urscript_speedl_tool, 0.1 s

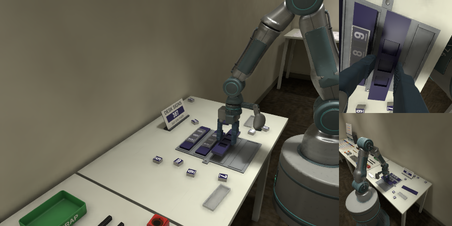R 263 625 999, 5 100 -5, 84 -7 -54, 47. Base. Camera 678, 0 44 90, 100 1 0

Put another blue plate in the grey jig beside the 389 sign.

speedl(in_tool([0.001, 0.000, 0.045, 0.00, 0.00, 0.00]), a=5)
rq_move(145)
set_base([0.000, 0.000, 0.00])
